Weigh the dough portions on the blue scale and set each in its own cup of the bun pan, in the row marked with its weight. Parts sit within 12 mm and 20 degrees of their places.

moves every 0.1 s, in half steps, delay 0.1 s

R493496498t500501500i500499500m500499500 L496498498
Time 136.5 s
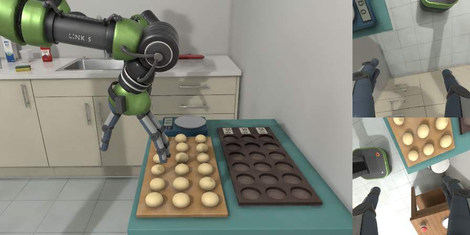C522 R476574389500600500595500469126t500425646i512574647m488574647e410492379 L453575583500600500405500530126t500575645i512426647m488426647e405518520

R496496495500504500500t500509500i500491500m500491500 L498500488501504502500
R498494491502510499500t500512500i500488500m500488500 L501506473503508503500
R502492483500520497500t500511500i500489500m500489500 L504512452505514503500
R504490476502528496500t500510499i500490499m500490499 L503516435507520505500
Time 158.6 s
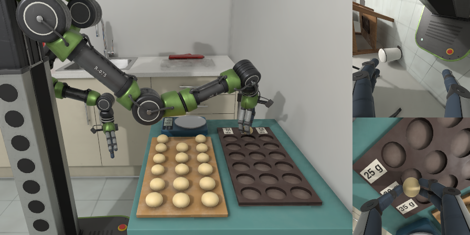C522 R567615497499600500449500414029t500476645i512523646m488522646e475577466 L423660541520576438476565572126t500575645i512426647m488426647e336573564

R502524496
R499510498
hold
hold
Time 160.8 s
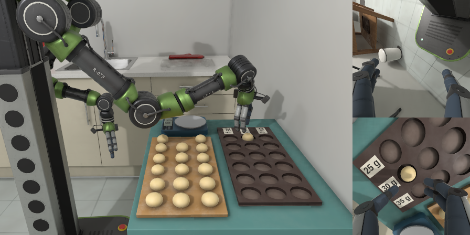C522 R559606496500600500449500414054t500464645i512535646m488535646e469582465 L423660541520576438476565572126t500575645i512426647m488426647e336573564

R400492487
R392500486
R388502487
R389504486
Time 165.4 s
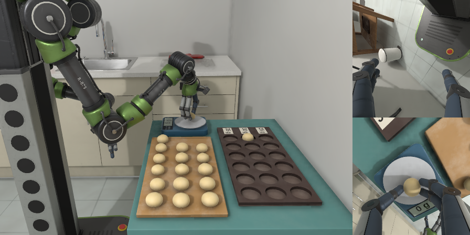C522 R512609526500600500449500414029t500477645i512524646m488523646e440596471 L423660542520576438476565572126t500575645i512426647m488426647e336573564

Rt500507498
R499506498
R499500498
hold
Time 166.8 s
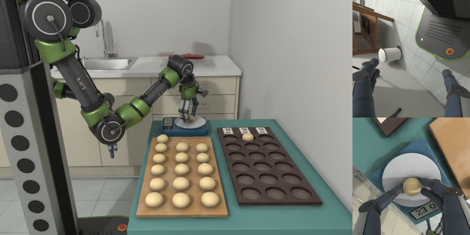C522 R512611527500600500448500414039t500472645i512528647m488527646e439596471 L423660541520576438476565572126t500575645i512426647m488426647e336573564

hold
hold
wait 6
Rt500504500i500495500m500496500
hold
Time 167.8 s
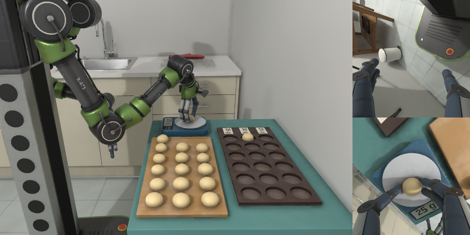C522 R512611527500600500448500414039t500471645i512528647m488528646e439596471 L423660541520576438476565572126t500575645i512426647m488426647e336573564

Ri500495500m500496500
Rt500499500i500499500m500496500
Rm500496500
Rm500501500
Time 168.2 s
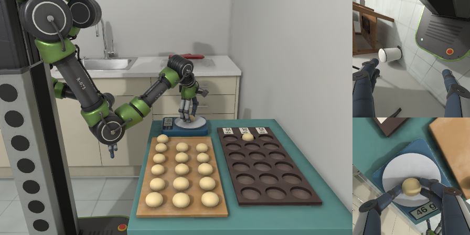C522 R512611527500600500448500414035t500473645i512525647m488524646e439596471 L423660541520576438476565572126t500575645i512426647m488426647e336573564

Rt500505499i500497499m500499499
Rt500508498i500495498m500498499
R502492499t500505499i500496499
R505482496t500504499i500495499m500496499
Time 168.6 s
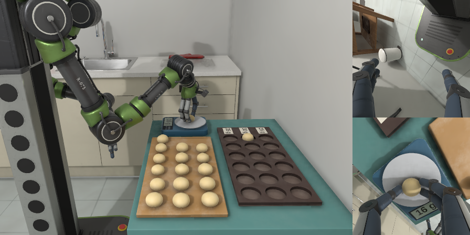C522 R512611527500600499448500414032t500474645i512524646m488524646e439596471 L423660541520576438476565572126t500575645i512426647m488426647e336573564

R524472488t500504499
R552468478500504500500m500496499
R581474466500506500500t500505499
R602484457500508500500
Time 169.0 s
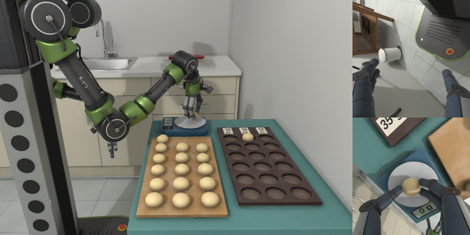C522 R520606524500600499447500415031t500474645i512523646m488523646e446594472 L423660542520576438476565572126t500575645i512426647m488426647e336573564

R611492452500510500500i500495499m500496499
R612496451502510499500t500506499
R612498451502510499500m500495499
R612498451502510499500t500507499i500494499m500495499
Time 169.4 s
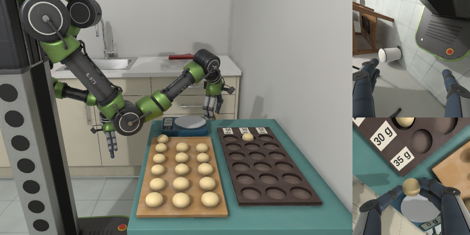C522 R539605516500600500442500418030t500475645i512523646m488522646e456589472 L423660541520576438476565572126t500575645i512426647m488426647e336573564

R612498451499508498500
R609498453499508498500t500507498i500493499m500494499
R603498455500508497500t500507498
R598498458500508497500
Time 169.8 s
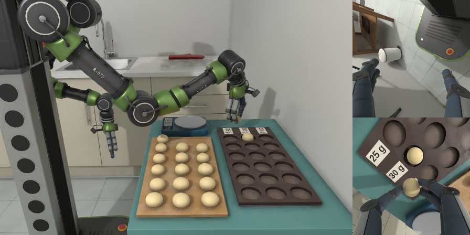C522 R562606507499600500437499422029t500476645i512522646m488521646e473578470 L423660541520576438476565572126t500575645i512426647m488426647e336573564

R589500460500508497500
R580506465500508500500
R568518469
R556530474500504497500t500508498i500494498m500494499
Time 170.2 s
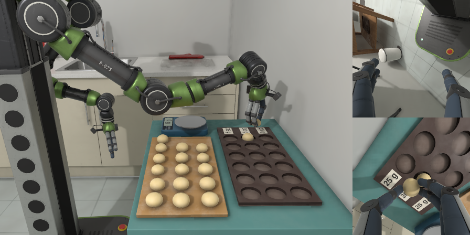C522 R577607500499600500434499425028t500476645i512521646m488521646e483567469 L423660541520576438476565572126t500575645i512426647m488426647e336573564

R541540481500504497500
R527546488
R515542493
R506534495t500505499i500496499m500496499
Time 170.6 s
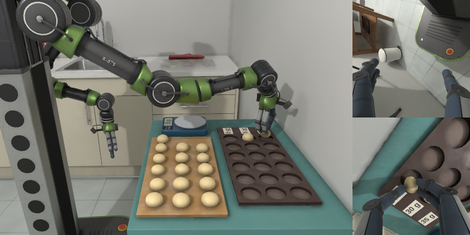C522 R584615497500600500433500426017t500483643i512517645m488516645e487562468 L423660541520576438476565572126t500575645i512426647m488426647e336573564

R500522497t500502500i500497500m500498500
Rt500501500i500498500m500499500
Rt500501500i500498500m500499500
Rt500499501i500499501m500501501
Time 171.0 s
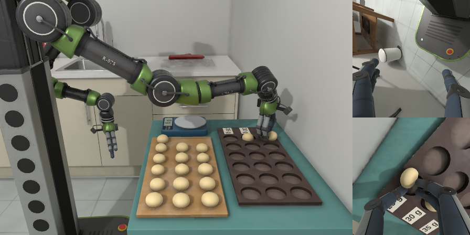C522 R584618497500600500433500426014t500484643i512516645m488515645e487562468 L423660541520576438476565572126t500575645i512426647m488426647e336573564

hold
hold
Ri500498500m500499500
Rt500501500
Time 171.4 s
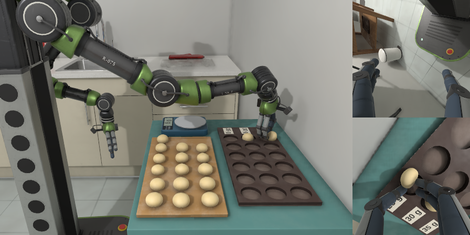C522 R584618497500600500433500426015t500483644i512515646m488515646e487563468 L423660541520576438476565572126t500575645i512426647m488426647e336573564

hold
hold
Rt500497501i500503500m500504501
Rt500489501i500511500m500512501
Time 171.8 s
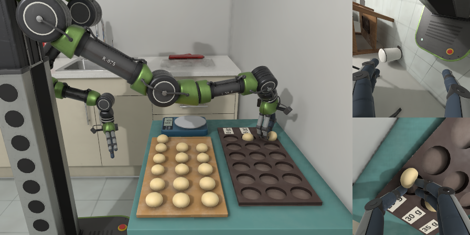C522 R584618497500600500433500426014t500483644i512515646m488515646e487563468 L423660541520576438476565572126t500575645i512426647m488426647e336573564

R500498500t500485501i500516500m500516501
Rt500487500i500514500m500514500
Rt500492500m500511500
Ri500505500m500509500
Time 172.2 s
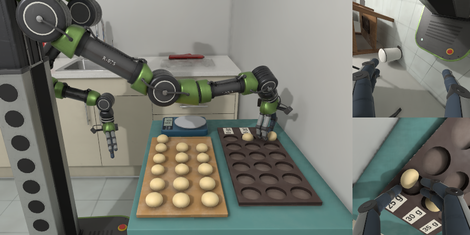C522 R584618497500600500433500426041t500470645i512529646m488527646e487562468 L423660541520576438476565572126t500575645i512426647m488426647e336573564

Rm500507500
hold
hold
Rm500500501
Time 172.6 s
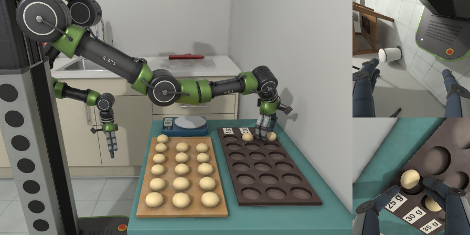C522 R584618497500600500433500426049t500467645i512532646m488535646e487562468 L423660541520576438476565572126t500575645i512426647m488426647e336573564

R497498500m500498500
Rm500497500
Rm500497500
R499498498m500497500
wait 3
R499490498499496498500t500496500i500504500m500504500
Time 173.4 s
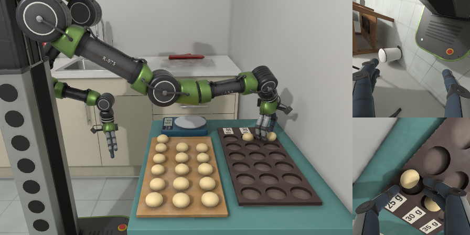C522 R584618497500600500433500426048t500467645i512532646m488531646e487562468 L423660541520576438476565572126t500575645i512426647m488426647e336573564

R499484498499490496500
R497478497499480493500m500504500
R496478495498472491500
R498478494497466487500
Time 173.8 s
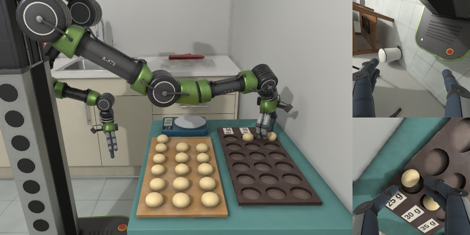C522 R584615497503600499439501421055t500463645i512536646m488535646e487563467 L423660541520576438476565572126t500575645i512426647m488426647e336573564

R498478494497462487500
R498480494497460487500
R498482494496460485500
R498486494496460485500
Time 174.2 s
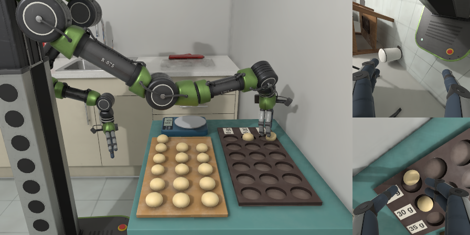C522 R584612496512599499460504409055t500463645i512536646m488535646e486565466 L423660541520576438476565572126t500575645i512426647m488426647e336573564

R498488494496460485500
R499490493497458487500
R496492493497458487500
R498494494497460487500
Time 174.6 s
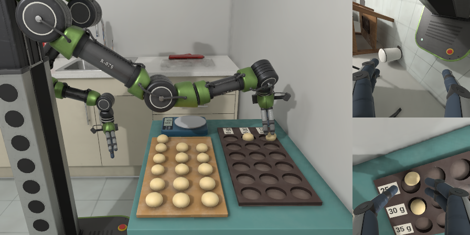C522 R585610495521598501485504401055t500463645i512536646m488535646e485566464 L423660541520576438476565572126t500575645i512426647m488426647e336573564

R498498494497462487500
R498500494497464487500
R498500494497466487500
R498498494497474490500
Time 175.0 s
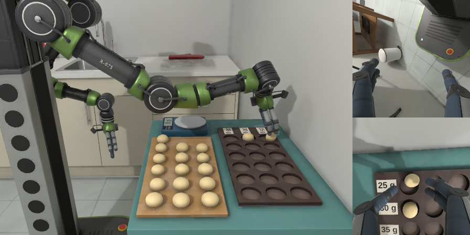C522 R585610494529596505510502400055t500463645i512536646m488535646e485566463 L423660541520576438476565572126t500575645i512426647m488426647e336573564

R499498496498480494500
hold
hold
hold
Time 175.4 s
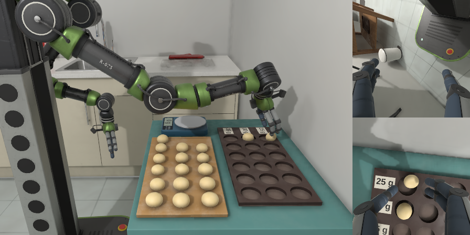C522 R585610493532595507521500402055t500463645i512536646m488535646e486566462 L423660541520576438476565572126t500575645i512426647m488426647e336573564

R501510502500500503500t500504500i500496500m500496500
R506522501499500506500t500505500i500495500m500495500
R508532501499500506500
R508532501t500501500i500499500m500499500
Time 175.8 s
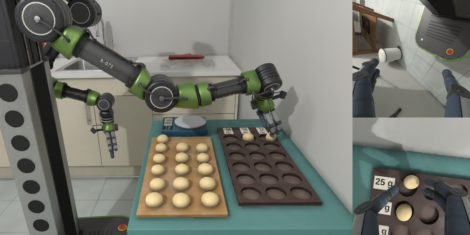C522 R586612494529595507521500402049t500467645i512533646m488532646e488563462 L423660541520576438476565572126t500575645i512426647m488426647e336573564

R506526501t500504500i500497500m500497500
R503516500t500502500m500498500
R501508502t500503500
R500504500t500500501
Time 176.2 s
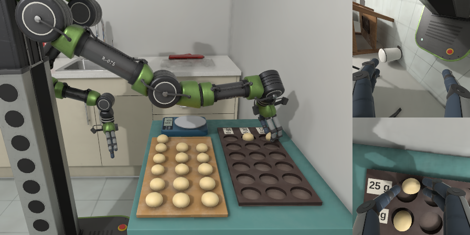C522 R587617494529596507521500402044t500469645i512530646m488530646e489561462 L423660541520576438476565572126t500575645i512426647m488426647e336573564

Rt500499500
Rt500499500
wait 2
Rt500504500i500496500m500496500
Rt500505500m500495500
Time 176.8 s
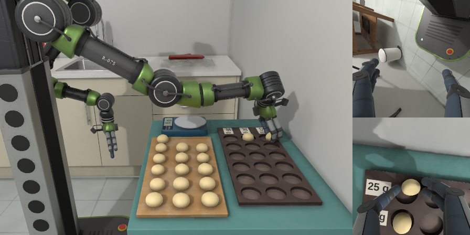C522 R587617494529596507521500402042t500470646i512529646m488529646e489561462 L423660541520576438476565572126t500575645i512426647m488426647e336573564

Rt500505500i500496500m500501500
Rt500500499i500496500m500501500
Rt500499500i500496501
Ri500496500
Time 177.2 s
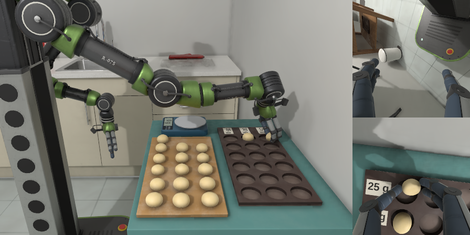C522 R587617494529596507521500402038t500472645i512524646m488530647e489561463 L423660541520576438476565572126t500575645i512426647m488426647e336573564

Ri500495500
Ri500494500
Rt500503499i500498499m500497499
Rt500505499
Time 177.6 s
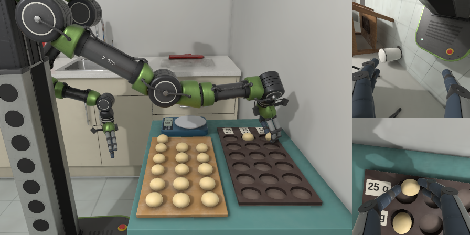C522 R587617494529596507521500402037t500471646i512521647m488529647e489561462 L423660541520576438476565572126t500575645i512426647m488426647e336573564

Ri500499499
R497492500t500505499i500497499m500497500
R497484500i500495499m500496500
R496474501t500504499
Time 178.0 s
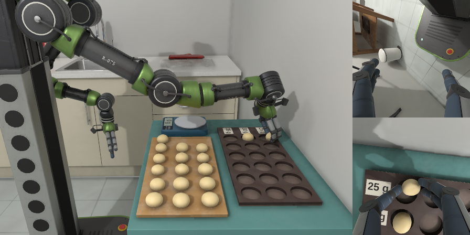C522 R587617494529596507521500402034t500474645i512522647m488527646e489561462 L423660541520576438476565572126t500575645i512426647m488426647e336573564

R494468502t500505499i500493498m500497499
R490466503m500497499
R487468503t500505499i500493498
R488478502t500505499
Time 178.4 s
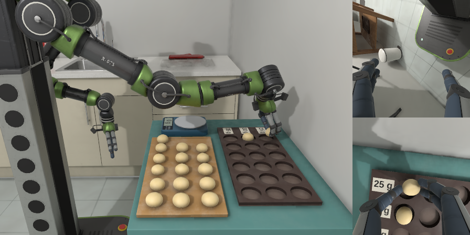C522 R586611494529596507521500402031t500475645i512521646m488524645e488563463 L423660541520576438476565572126t500575645i512426647m488426647e336573564

Ri500493498
Rt500505499
Ri500492498m500498500
hold
R497496500
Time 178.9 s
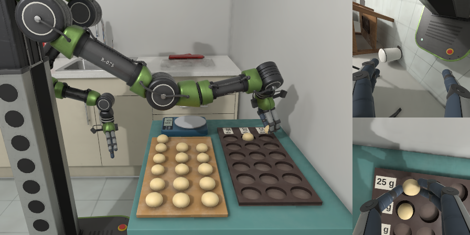C522 R585610494529596507521500402030t500475645i512521646m488523645e487563463 L423660541520576438476565572126t500575645i512426647m488426647e336573564

R494486502
R488478505498500501500
R472472510498502504500
R456472519499504506500
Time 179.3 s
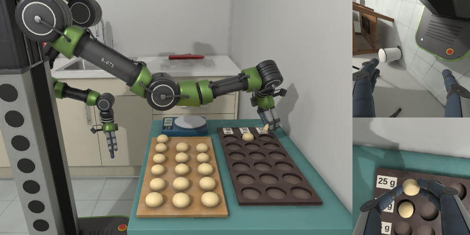C522 R584608495528596506521500402029t500475645i512520646m488523645e486565463 L423660541520576438476565572126t500575645i512426647m488426647e336573564

R435478528501506507500
R417486535499506508500
R402494542499508511500
R393498547497510513500t500506499m500499500
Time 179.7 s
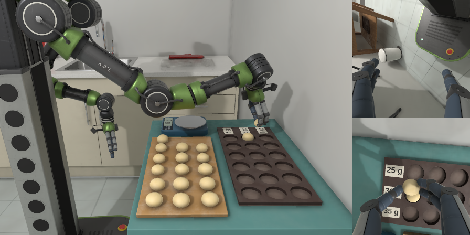C522 R574604499525597505518501402029t500475645i512520646m488522645e481571465 L423660541520576438476565572126t500575645i512426647m488426647e336573564

R389498551499510514500m500498500
R384498552499510514500t500507498i500492498m500497499
R383498550499510514500
R382500552499510514500t500507498i500491498m500497499
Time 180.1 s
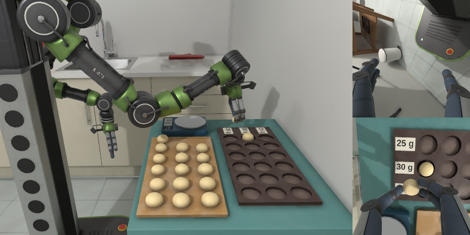C522 R554604508517598503512501401028t500476645i512520646m488522646e469581468 L423660541520576438476565572126t500575645i512426647m488426647e336573564

R382500552499510514500
R382500552498510517500
R386502551500510516500
R392504548499508514500
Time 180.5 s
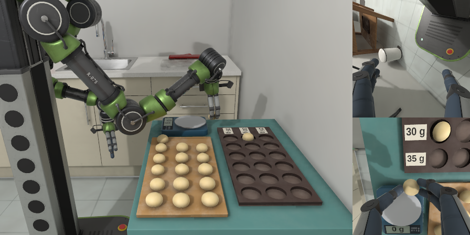C522 R530604519508600501504500400027t500477645i512519647m488522645e455590472 L423660541520576438476565572126t500575645i512426647m488426647e336573564

R405516540499506511500t500504499i500493498m500499500
R426526530499506508500
R454530517499504506500
R478524508
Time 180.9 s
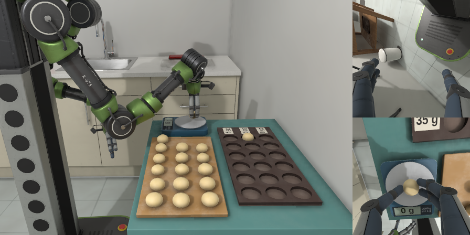C522 R515607526502600500500500400027t500476645i512519647m488522645e448593472 L423660542520576438476565572126t500575645i512426647m488426647e336573564

R491514502
R497506500501500502500
hold
Rt500505499i500492498m500498500
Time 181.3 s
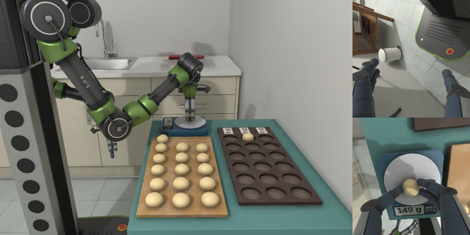C522 R512610527500600500500500400027t500476645i512519647m488522645e445594472 L423660541520576438476565572126t500575645i512426647m488426647e336573564

Rt500506499m500497500
Rt500505499i500493498
Rt500502500i500498500m500499500
Rt500499500i500501500m500501500
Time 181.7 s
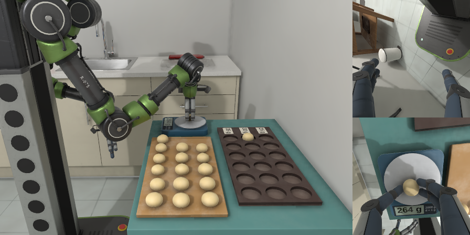C522 R512610527500600500499500400026t500476645i512519647m488521646e445594472 L423660541520576438476565572126t500575645i512426647m488426647e336573564

Rt500498500i500503500m500503500
Rt500496500i500504500m500504500
Rt500496500i500504500m500505500
Rt500493500i500509500m500506500
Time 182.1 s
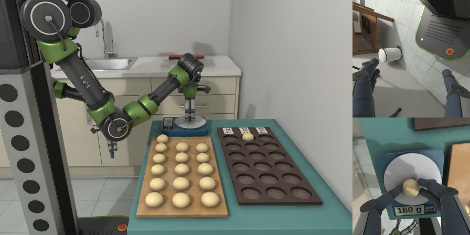C522 R512610527500600500500500400031t500474645i512522647m488523646e445594472 L423660542520576438476565572126t500575645i512426647m488426647e336573564

Rt500496500m500506500
Rt500497500
hold
Rm500501501
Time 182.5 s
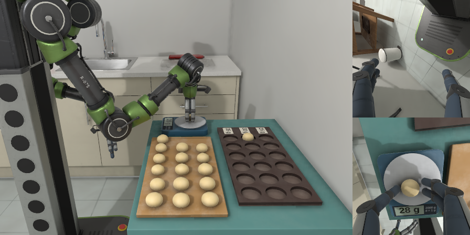C522 R512610527500600500500500400044t500469645i512530647m488530646e445594472 L423660541520576438476565572126t500575645i512426647m488426647e336573564

hold
hold
R500500500500500503500
R500500500499500508500
